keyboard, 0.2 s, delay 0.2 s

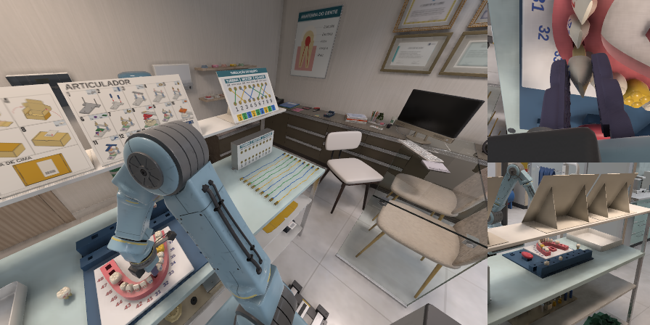R -299 600 248, 0 100 -1, -93 0 37, 17. Base. Camera 696, 0 56 83, 100 0 0

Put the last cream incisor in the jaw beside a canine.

> a1 f4 s1 x17
